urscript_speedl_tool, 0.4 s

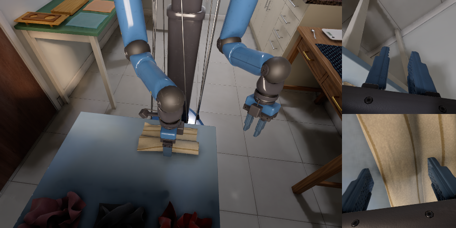R 9 581 357, 0 100 0, 12 0 99, 82. L 305 530 384, -3 97 -26, 62 -19 -76, 30. Base. Camera 727, 2 76 65, 100 -3 0

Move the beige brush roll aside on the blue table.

speedl(in_tool([0.000, 0.000, 0.028, 0.00, 0.00, 0.00]), a=5) # right
rq_move(32) # right
speedl(in_tool([0.000, 0.000, 0.000, 0.00, 0.00, 0.00]), a=5) # left
rq_move(174) # left
set_base([0.000, 0.000, 0.000])
